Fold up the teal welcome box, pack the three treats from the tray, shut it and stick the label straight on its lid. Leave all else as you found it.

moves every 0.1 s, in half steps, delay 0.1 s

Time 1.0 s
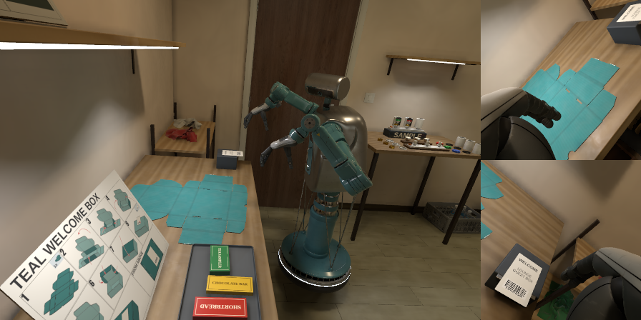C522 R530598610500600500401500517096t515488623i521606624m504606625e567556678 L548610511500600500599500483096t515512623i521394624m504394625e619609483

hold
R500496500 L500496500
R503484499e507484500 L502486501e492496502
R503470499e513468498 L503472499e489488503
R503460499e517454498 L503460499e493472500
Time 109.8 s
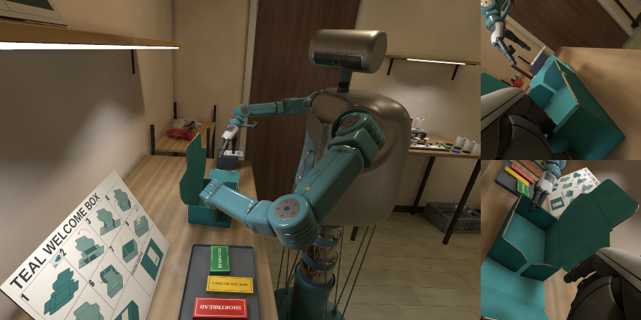C522 R494618555492599493449490415072t515488623i515606624m506544574e572567610 L489642460487597522492521402000t515463623i516445625m507455562e535586374

R511514509502492504500t500513502i500485502
R515518511504490505500t500515501i500484501
R515518511504490505500t500511500i500488500
R515518513505490503500t500509500i500489500
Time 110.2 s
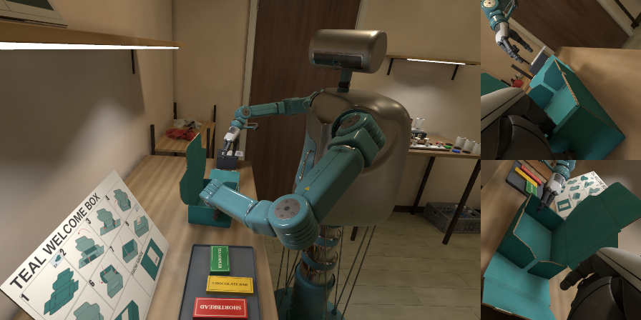C522 R497621557489599495455491411048t515503625i515589625m506544574e574566611 L489642460487597522492521402000t515463623i516445625m507455562e535586374

R514516512503490502500t500510500i500488500
R515518511503490502500t500512500i500489500
R515518511504490505500i500495500
R515518513504490505500t500498500
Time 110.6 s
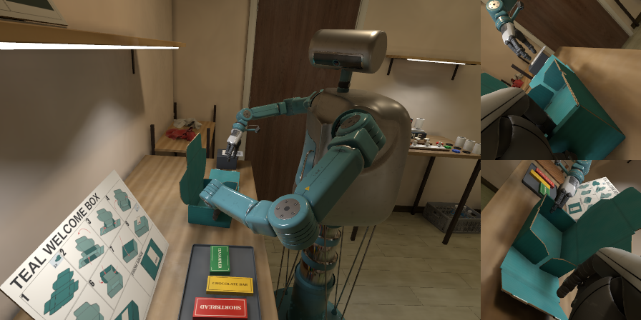C522 R500625560487599497462492408031t515514625i515576625m506544574e577566612 L489642460487597522492521402000t515463623i516445625m507455562e535586374

R515520513503490502500t501507499i501489498m500500499
R513522514503492502500t500500499i500498500m499500500
R511524513503494502500t500504500
R507526516501496503500t500507499i500496500m500500499 Lt506473487
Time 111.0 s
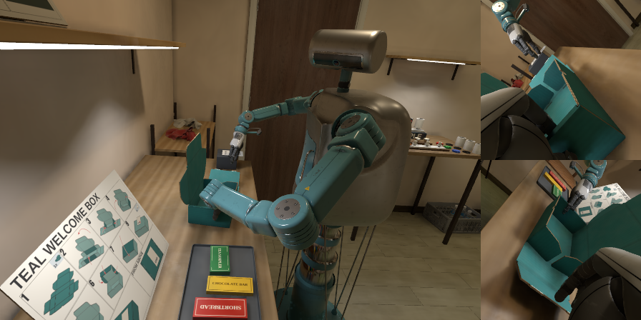C522 R503630563485599498468494405027t515517624i516573625m506544574e579566612 L489642460487597522492521402000t515463623i516445625m507455562e535586374

R504528516499496502500t500502500i500502500m501500500
R504528514
R503530511m500500501
R500530507497500501500
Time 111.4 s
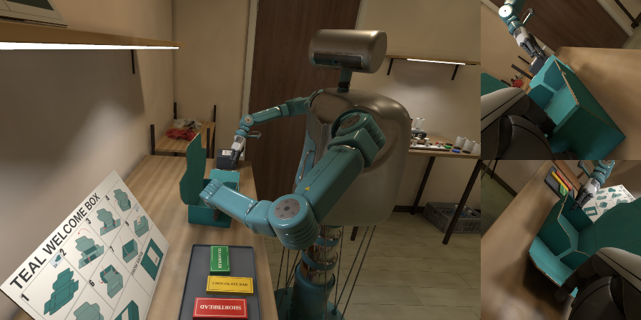C522 R504636565484599498470493405025t515519624i516574625m507544574e579567612 L489642460487597522492521402000t515463623i516445625m507455562e535586374

R500530504
R500530500
R500528493
R497516473497500501500
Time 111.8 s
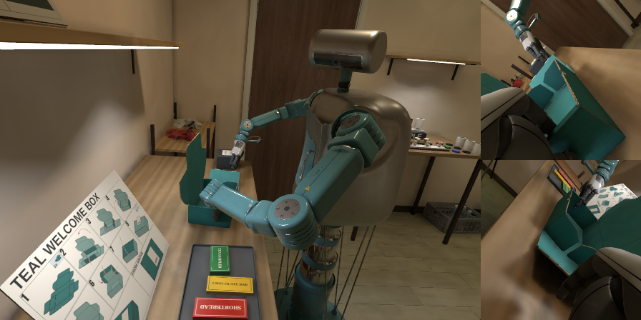C522 R504642565484599496470492405025t515519624i516575625m506544574e579571611 L489642460487597522492521402000t515463623i516445625m507455562e535586374

R493500452492500502500
R493488448484498504500
R495484453477496508500
R496480463472496509500i499501500
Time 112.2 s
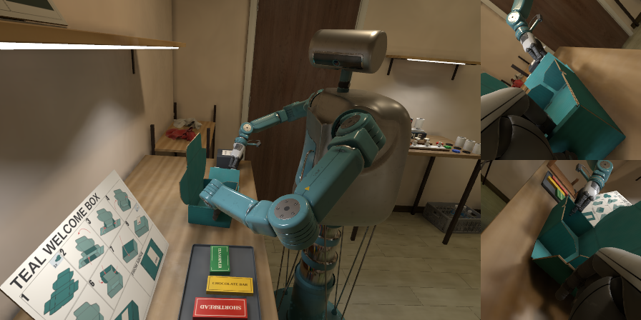C522 R503640555481597485472480406025t515519624i516574625m506544574e578574610 L489642460487597522492521402000t515463623i516445625m507455562e535586374

R497478468469494510500
R496478467466494511500
R495482465465496512500
R494486462466494511500e501534482
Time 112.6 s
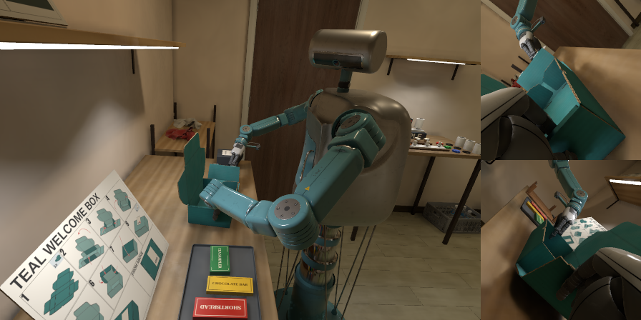C522 R502635547474589462478456413025t515519624i515574625m506544574e580579608 L489642460487597522492521403000t515463623i516445625m507455562e535586374

R493492459466494511500e495540476 L500506500
R492496458466492511500e492552470
R492502458466490511500e491564460
R490504453472486509500e482564451
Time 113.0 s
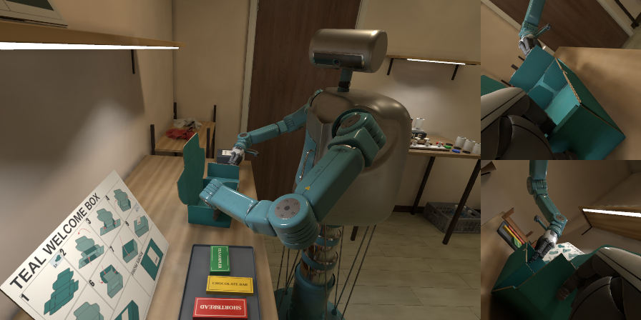C522 R500634538471574440487434426025t515519624i515574625m506544574e578590601 L489642460487597522492521403000t515463623i516445625m507455562e535586374

R490504446475484507500
R488504440482482503500i501501501
R488502437490482501500
R486498436500482500500
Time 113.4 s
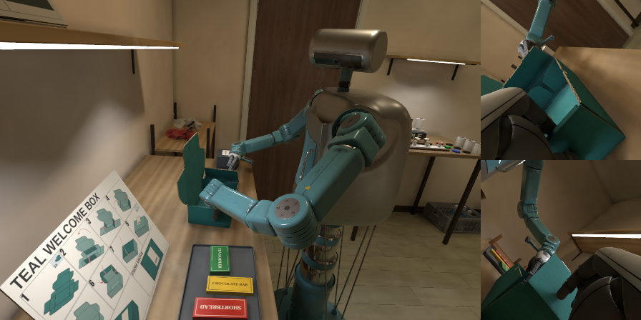C522 R498633525477563426498424435026t515519624i515576626m506544574e571599591 L489642460487597522492521402000t515463623i516445625m507455562e535585374

R486494441507484500500i501498500
R490494462507490500500
Ri500499500
hold
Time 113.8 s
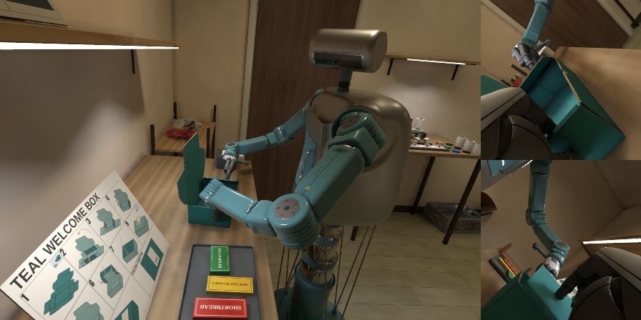C522 R496632517483566427503426433025t515519624i516574626m506544574e565600588 L489642460487597522492521403000t515463623i516445625m507455562e535585374

R500502500
R498502499503502499500t500502500i500496499
R499502495514502499500t500504500i500493499
R498504492524504498500t500504500e495474525
R498510496520504498500t500504500i500495500
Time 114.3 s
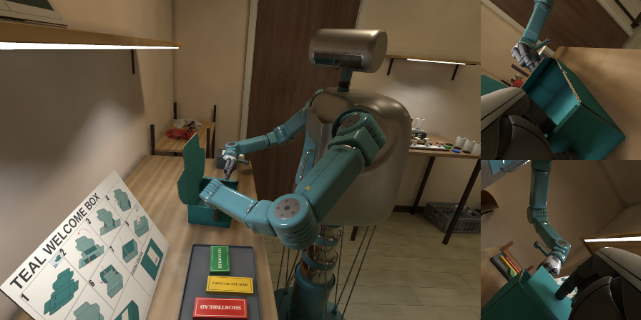C522 R496633517482571431502431428023t515520624i515573625m506544574e565597590 L489642460487597522492521403000t515463623i516445625m507455562e535585374

R499516502511502497500t500499500i500495500
R500522504t500499500i500499500
R500524504t501505499i501492498m500500499
R499524506m500500498
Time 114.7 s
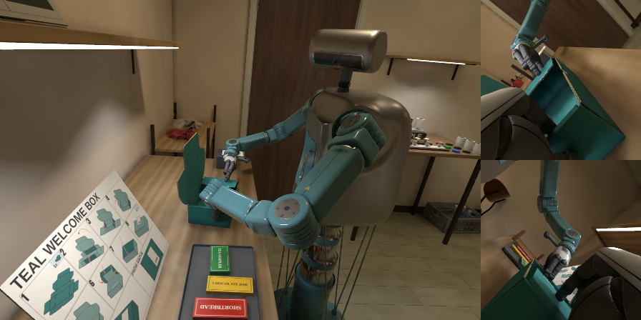C522 R496636517482576437500436423022t515521624i515573626m506544574e564597590 L489642460487597522492521403000t515463623i516445625m507455562e535586374

R499522506m500500497
R500516504t500503500
R500512504m500500498
R497510505t499502500i500495500
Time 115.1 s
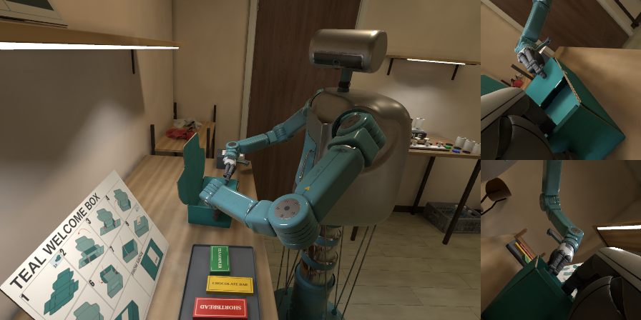C522 R496639518482576437500436423015t516527623i516569625m506544572e564598590 L489642460487597522492521403000t515463623i516445625m507455562e535586374

Rt500503499i501493499m500500499
Rt500504499i501491499m500500499
R498506503t501505499i501490498m500500499
R498512503503502499500i501489497m500500499
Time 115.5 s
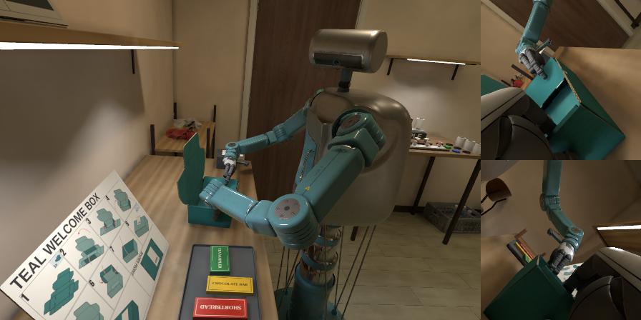C522 R496639518482575437500436423013t516529623i516570625m506544570e564598589 L489642460487597522492521403000t515463623i516445625m507455562e535586374

R498518503506502501500t500505499i501487497m500500499
R497522501510502499500t500505499i501486497m500500498
R497520501513502498500t500505499i501484497
R497520501520504498500t500507498i501486496
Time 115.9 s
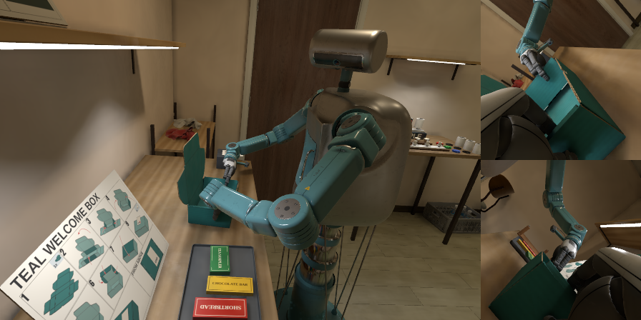C522 R496641518482578440500439421007t516533622i516567624m506544568e564597590 L489642460487597522492521403000t515463623i516445625m507455562e535586374

R497524501525504496500t501508498i502484496 Lt506473488i506529484
R497526501525504496500t501509498i503483496
R498530499526504494500t501509497i503483495m500499500
R498530499526504494500t500510497i502483495
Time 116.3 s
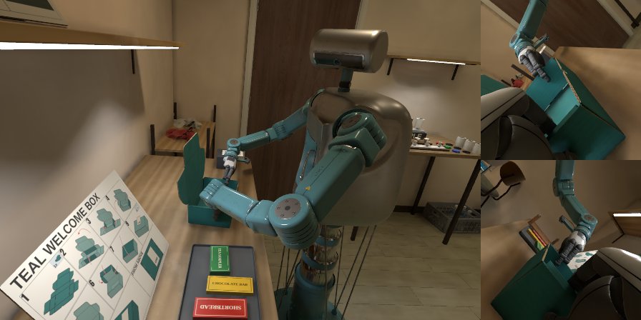C522 R495641518481586453497452413001t516537622i516562624m506545567e562593593 L489642460487597522492521403000t515463623i516445625m507455562e535586374

R499528497526504494500t501511496i502484494m500499500
R498524496527504493500t501511497i502485495m500499499e475476504
R498522496527504493500t501512496i502484494
R498520496525502493500t501514495i502483493
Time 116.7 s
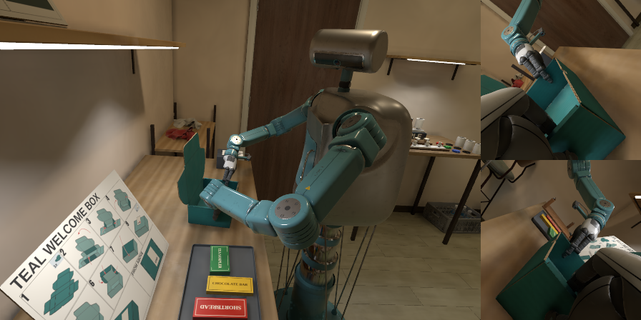C522 R495642518482594470494469405000t516539621i517558624m506544565e558587595 L489642460487597522492521402000t515463623i516445625m507455562e535586374

R499516497519502495500t502516494i503481492m500500501
R498508499
R498500499t502518493i504479491
R500498500t502519492i504478490m500500501
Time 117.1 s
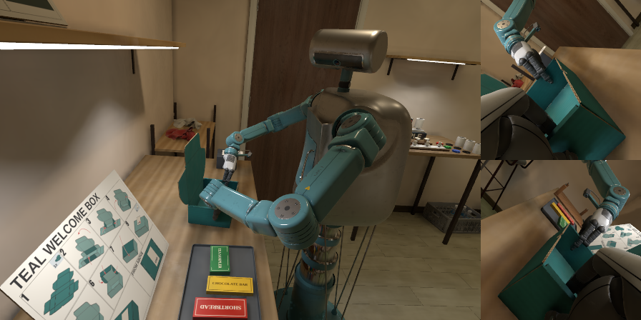C522 R495642518483597480492479403000t516538622i517557624m506544564e556585595 L489642460487597522492521403000t515463623i516445625m507455562e535586374

Rt502521491i504477490
Rt502518493i503481492m500501499
Rt501510497i502488496m500501498
Rt501508498i501490497
hold
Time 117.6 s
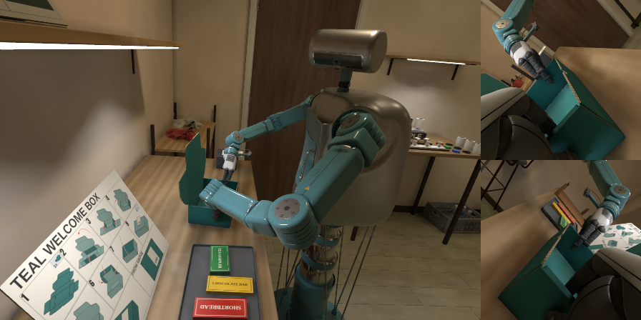C522 R496641518484597480492479403000t515538622i516557624m506545563e556585595 L489642460487597522492521403000t515463623i516445625m507455562e535585374

Rt501507498i501492497
R497506501t501504499i501495498
R497512501t501502500i501497499
R499516502t500501500
R500518500i500497499m500500501
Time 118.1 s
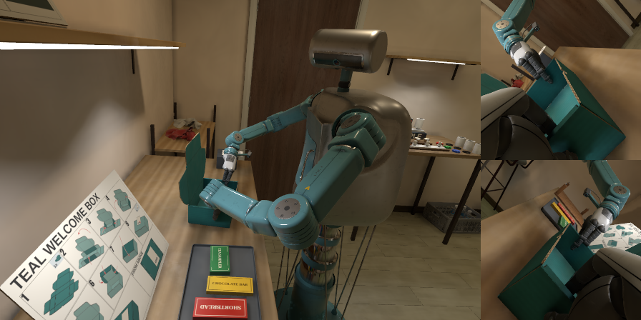C522 R495642518484597480492479403000t516537623i516558625m506545562e556585595 L489642460487597522492521403000t515463623i516445625m507455562e535585374

R500522500t500503499m500499502
R499528502m500499503
R501532503t500503499i500497499
R501536503
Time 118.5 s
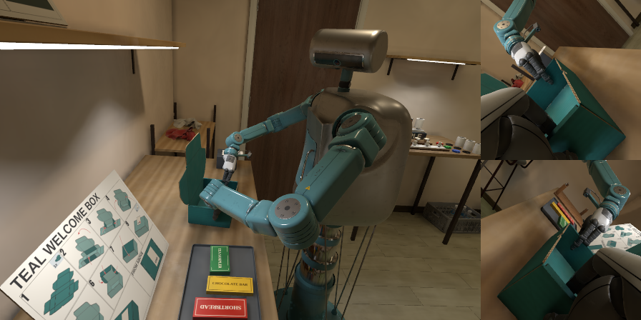C522 R495642518483596479492478403001t516536623i516557624m506546561e556586595 L489642460487597522492521402000t515463623i516445625m507455562e535586374

R501536503t500502500m500499504
Ri500498500
Rt500502500m500499505
hold
hold
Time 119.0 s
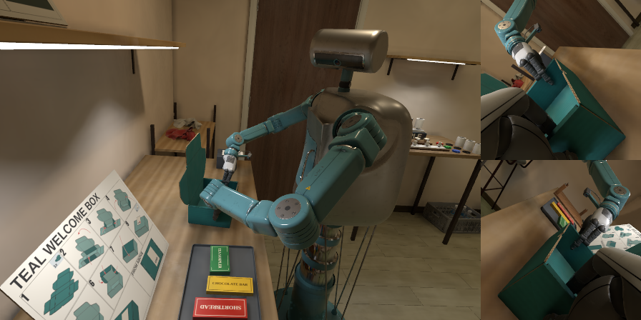C522 R495642518482596479492477403001t515535624i516557625m507545561e556586595 L489642460487597522492521403000t515463623i516445625m507455562e535586374

R501528503t500505499i500496499m500498506 L500504500498504499500t505480492i504522489
R501524503t501514495i502487495 L500502500499508497500t501493498i501508497
R501518503t503525490i505477489m500499505 L500500500501508498500t500501500i500499500
R501514503t503528487i505473486m500500502 L499498502500508500500t500501500
R500514500t504529487i506472486m500501501 L499498502t500502500i500499500
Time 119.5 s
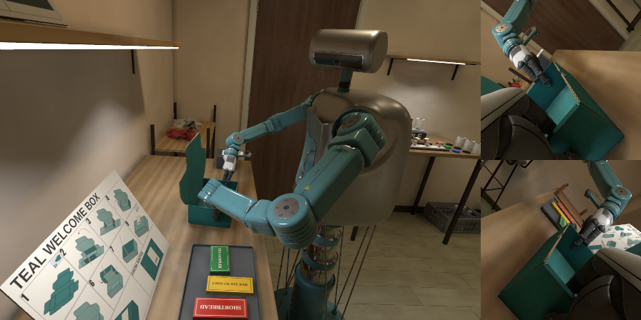C522 R495642518483596480492478403000t515537623i516556625m507544563e556586595 L489642460488597522488521403000t515464624i516443625m507455562e535586375

Ri506472485 L499490502t500502500i500499500
Rm500500501 L497452501t500505500i499495500m500500502e493474489
L497414501500498500500t500512500i499488500e489456480
L499410502498486496500t500515500i499485500m500501507
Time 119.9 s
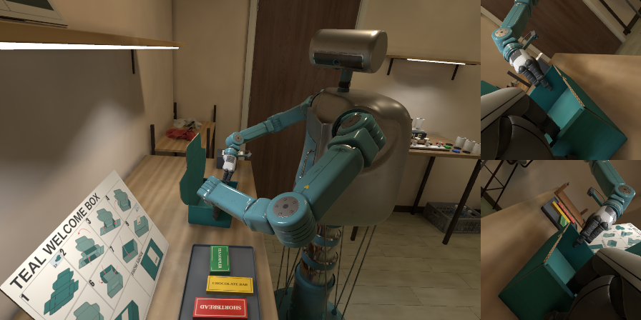C522 R495642518483596480492478403000t515537624i516555625m507545562e556586595 L489635460488597522487521403005t515468624i516440625m507455563e533581373

L500422504496472495500t500511500m500501504
L498430503496464495500m500501507
L498432503497462494500i500497500m500500506
L499430506497462494500i500499500
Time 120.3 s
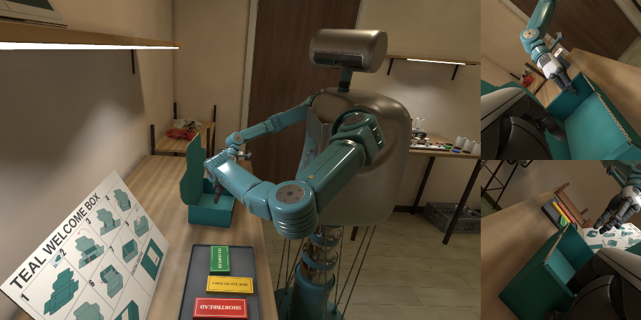C522 R495642518483597480492479403000t515537624i516555625m507545562e556586595 L489618461487598517507518402024t515480624i515426625m507456570e533573369

L499430506497462494500
L497432505495462493500
L496432507495462493500
L492436509497462494500
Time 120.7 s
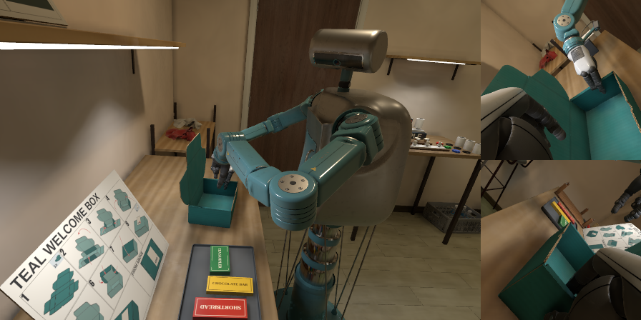C522 R495642518483597480492479403000t515537624i516555625m507545562e556586595 L489603461487599510535514407025t515481624i515426625m507456574e530567369

L486444513497462494500
L480452519497462494500
L475456523496462491500
L470462524498464492500
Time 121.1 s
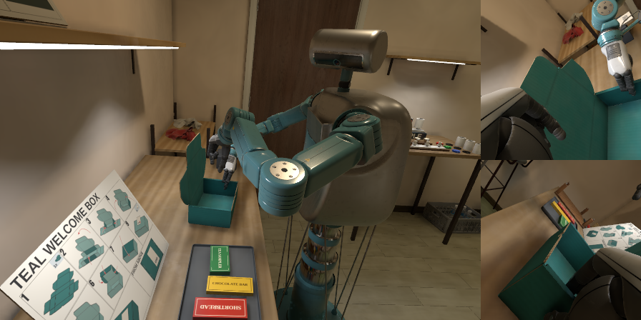C522 R495642518483597480492479403000t515537624i516555625m507545562e556586595 L486591464490599504560509420025t515481624i515426625m507456574e522563376

L466466527498464492500e461474551
L465468528498462492500e462470554
L462468529498462492500
L463468527498464492500
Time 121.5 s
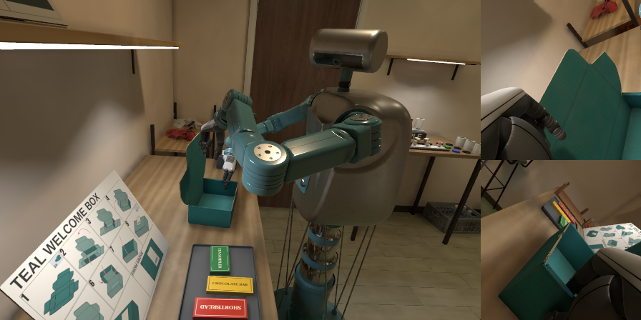C522 R495642518483597480492479403000t515537624i516555625m507545562e556586595 L479583470496600500580504440025t515481624i515426625m507456574e514557388

L463468527498464492500
L465468528500464493500
L464468530500464493500
L464470530497464494500
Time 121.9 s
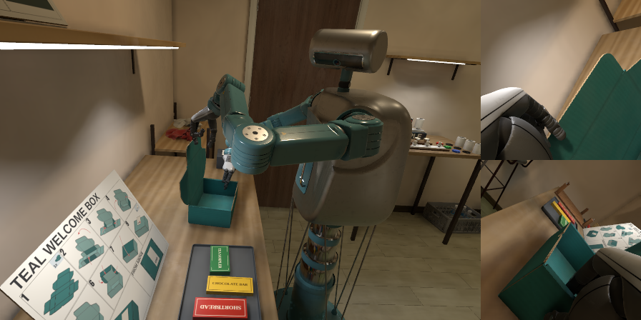C522 R495642518483597480492479403000t515537624i516555625m507545562e556586595 L472576476502600499593498463025t515481624i515426625m507456574e509551401

L461478535497464494500
L460502549499470495500
L461524556500480496500
L475522539498490499500
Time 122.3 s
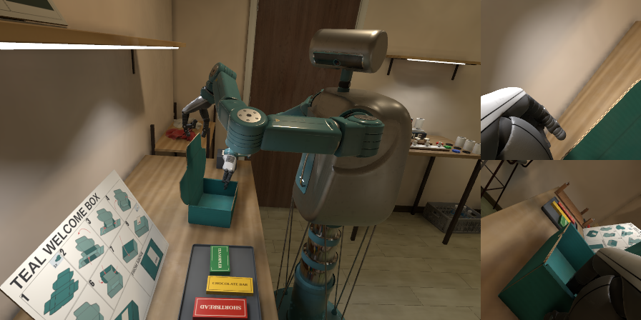C522 R495642518483597480492479403000t515537624i516555625m507545562e556586595 L465574485508600499599492486025t515481624i515426625m507456574e507547417

L489510515
R502512501
L498502499502500501500
hold
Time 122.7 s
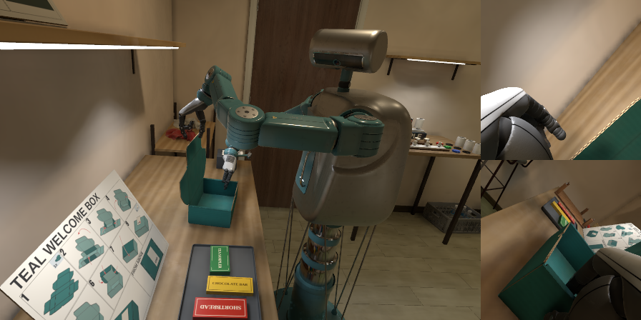C522 R495642518483597480492479403000t515537624i516555625m507545562e556586595 L463576488508600498599492489025t515481624i515426625m507456574e507547419

hold
L500518500501500505500t500498500i500503500
L501536498500500512500t500496500i500505500
L503544499501498514500
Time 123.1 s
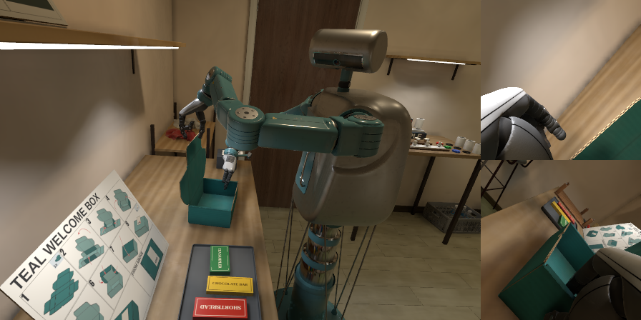C522 R495642518483597480492479403000t515537624i516555625m507545562e556586595 L463578488505600499599495489024t515480624i515427625m507456574e507550418

L503540499502498513500t500496500i500505500e502520480
L501526498502500508500i500505500
Lt500497501i500505500
Li500505500
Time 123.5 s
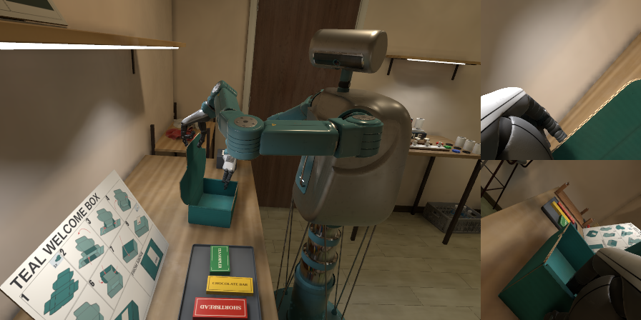C522 R495642518483597480492479403000t515537624i516555625m507545562e556586595 L463585488497600501599503490017t515476624i515433625m507456574e507553415

L499502502t500497500i500505500
Lt500495500i500505500
Lt500494500i500505500
Li501505500
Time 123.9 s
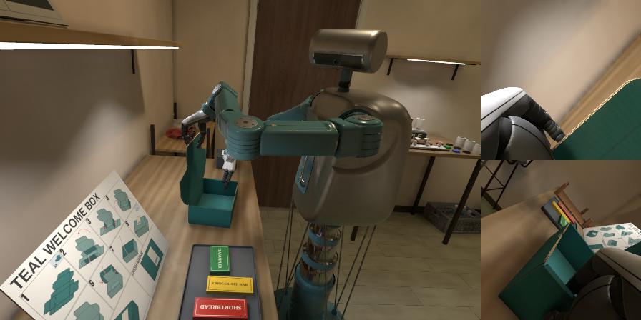C522 R495642518483597480492479403000t515537624i516555625m507545562e556586595 L463585488497600501599503490010t515472624i515438626m507456574e507553415

Lt500495500i501505500
Lt500495500i501505500
Lt500495500i501505500
Lt500495500i500505500
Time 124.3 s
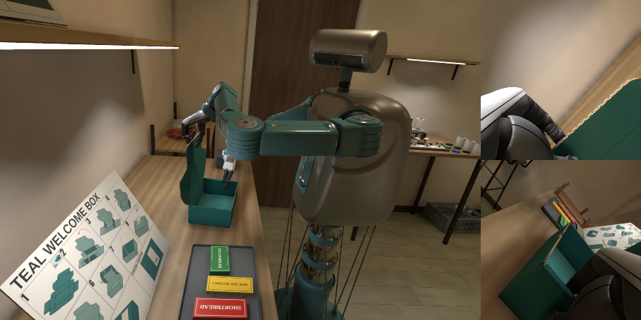C522 R495642518483597480492479403000t515537624i516555625m507545562e556586595 L463585488497600501599503490001t515466625i516444626m507456574e507553415

L498500499499500502500t500495500i500505500
L503502499501500514500t500494500
L505504499502500529500t500498499
L505508499502500536500t500492497i501509497m500500499
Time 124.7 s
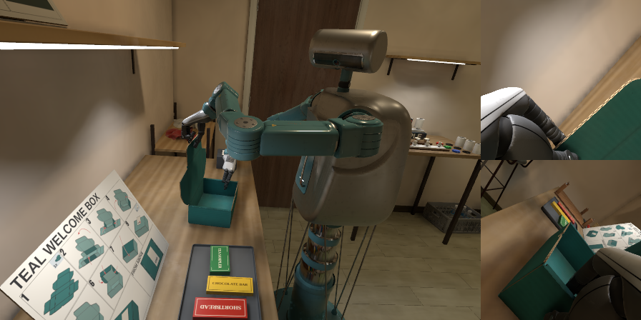C522 R495642518483597480492479403000t515537624i516555625m507545562e556586595 L463585488490599501599510490000t515462625i516447626m507456574e507554413

L504510500504500537500t501486494i503516494m500500497
L503512499505500535500t502482492i504520491
L500516500503500534500t502482493m500500497
L496522500502500536500m500500497e504520493
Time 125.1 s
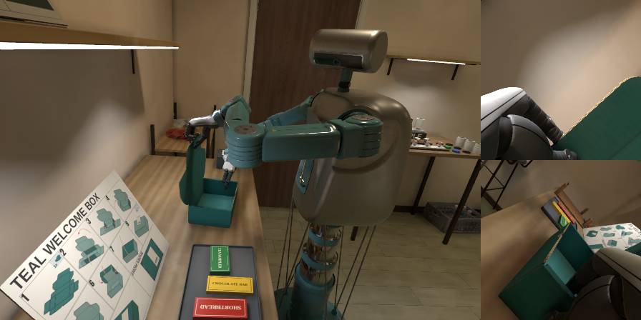C522 R495642518483597480492479403000t515537624i516555625m507545562e556586595 L464586488464593504593537490000t515461624i517449625m507456571e508558410

L493526500502500536500m500500497
L491532499502500536500m500500497
L490538501502500536500
L487542502502498536500t502485494m500500497
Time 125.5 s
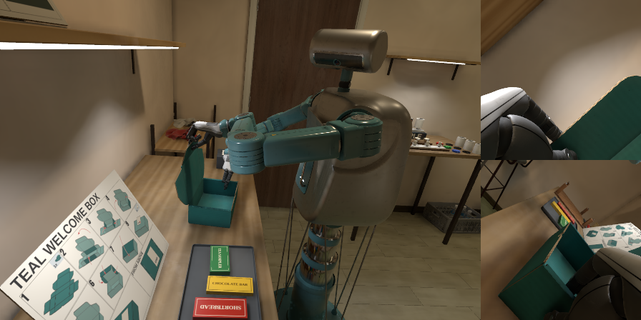C522 R495642518483597480492479403000t515537624i516555625m507545562e556586595 L462588488440580507579560492000t515459623i516447626m507456568e509563409

L486544501502500536500e507534508
L484546500501500535500
L481546501502500533500t502487495m500500497
L480550502503500534500
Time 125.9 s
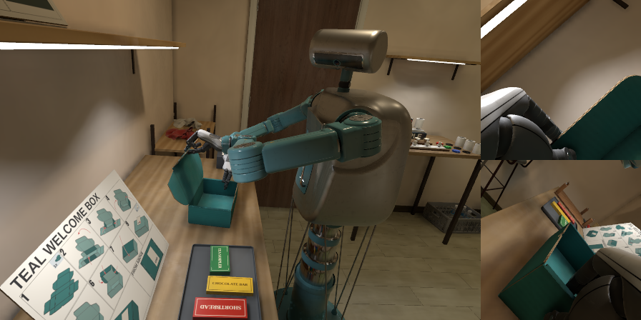C522 R495642518483597480492479403000t515537624i516555625m507545562e556586595 L458593488421561508560580494000t515458623i516447626m507456565e511570411

L481548501502500533500
L488534500500500521500
hold
hold
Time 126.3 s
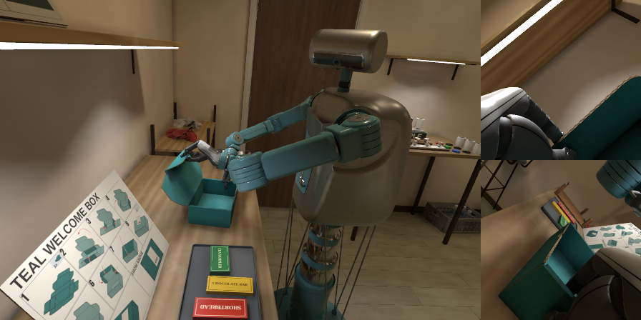C522 R495642518483597480492479403000t515537624i516555625m507545562e556586595 L455599489411544509543590495000t515459623i516447626m507456563e512576414

hold
Rt502515494i503486494m500500501 L507496500499500490500t501493498i502511497e496486495
Rt500499500i500499500 L520482498497500482500t501500500i500501500
R500510500i500501500 L524474498497500477500t500501500i500499500
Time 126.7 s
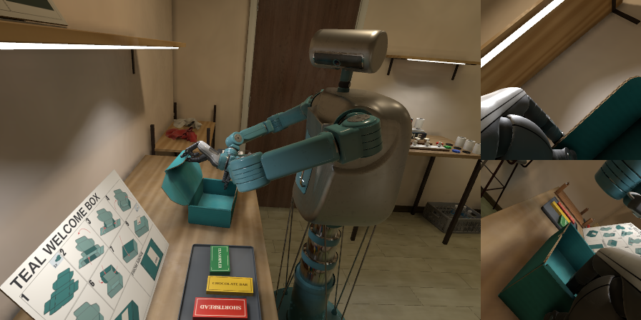C522 R495642518483597480492479403000t515537624i517556625m507545562e556586595 L457598488412547510547588495000t515460624i516447626m507456563e512573413

R500506500501498498500t500498500i499501500 L524476498497498477500t500501500i500498500
R499502502i499502500 L527478497499498478500t500502499i500498499
R497498501501498498500t500498500i499502500 L530478496499500478500t500502499i499496499
Rt500491500i499509500m500498504 L533478496496500479500t500510500i498486499m500501504
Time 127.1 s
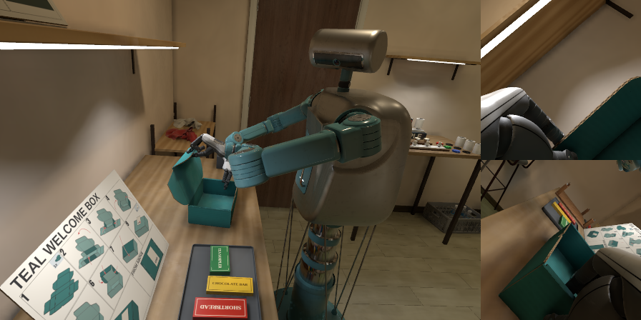C522 R495642518484597480493479402002t515535624i516559625m507545563e556585595 L463593488421560509560580494000t515462624i516446626m507456563e511570410

R500494500t500486500i499517499m500499504 L533476491498500480500t500517500i498480497m500501507e495478493
R502466501t500486500i500515500m500499507 L542468471499500486500t500519501i499480499m500501505e497474473
R502436501500502500500 L549464447500502488500t500512500i500488500m499500507e505476447
R501426505504510498500m499500506 L545486434501508482500i500496501e517484422
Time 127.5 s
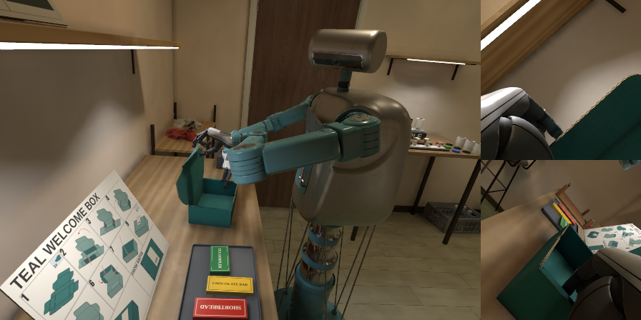C522 R495637518484597481493479402022t515521624i515574625m507544568e555582596 L472587483429570508569572492022t515479624i515427624m507457569e511565403

R501434514507518495500m499500505 L537512431503514474500m500499505e530490409
R501446519508522493500 L530532436504516470500t500500501e538494402
R501460519507524492500m500500502 L525538441504516470500t500500501e545492406
R499478513505516496500 L524540442504516470500e552488410
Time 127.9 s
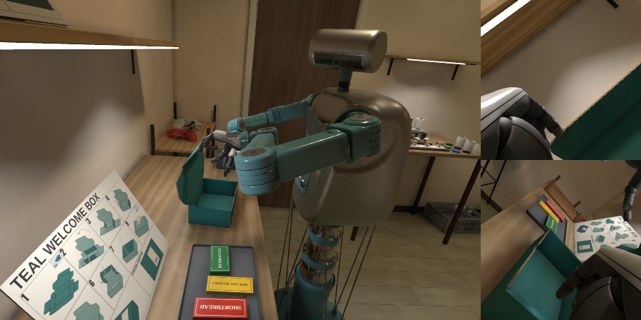C522 R495624521485598488479485403026t515519624i516575625m506544574e556575601 L480591470444581516580558486026t515481624i515425625m507456574e518564383

R500492504 L524540442503516467500
L522540441503516467500
L522540441505516468500
L523540444505516468500
